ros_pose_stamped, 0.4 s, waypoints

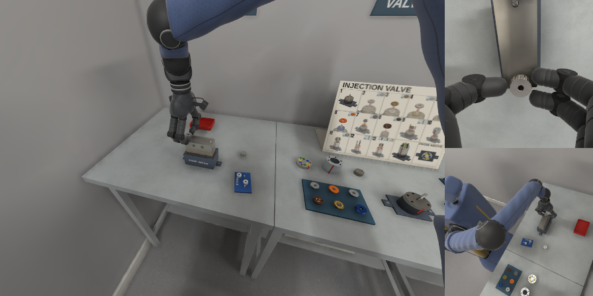R 625 157 118, 1 1 -100, -94 33 0, 27, tips 0 -25 158, 15 24 160, -15 24 160. Base. Head 3 40. Camera 140 3 479, 76 4 -65, 5 -100 0
pose: {position: {x: 0.6250, y: 0.1567, z: 0.1177}, orientation: {x: -0.578, y: 0.816, z: 0.002, w: 0.005}}
gripper: {position: 0.0271}
thumb: {thumb_x: 0.0000, thumb_y: -0.0254, thumb_z: 0.1584}
index: {index_x: 0.0152, index_y: 0.0241, index_z: 0.1597}
middle: {middle_x: -0.0152, middle_y: 0.0242, middle_z: 0.1598}
base: {forward: 0.0000, left: 0.0000, turn_left: 0.000}
head: {pan: 0.053, tilt: 0.701}

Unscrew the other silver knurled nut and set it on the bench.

pose: {position: {x: 0.6231, y: 0.1546, z: 0.1177}, orientation: {x: -0.224, y: 0.975, z: 0.000, w: 0.002}}
gripper: {position: 0.0281}
thumb: {thumb_x: 0.0000, thumb_y: -0.0253, thumb_z: 0.1584}
index: {index_x: 0.0152, index_y: 0.0243, index_z: 0.1595}
middle: {middle_x: -0.0152, middle_y: 0.0243, middle_z: 0.1597}
base: {forward: -0.0001, left: 0.0001, turn_left: 0.001}
head: {pan: 0.055, tilt: 0.701}
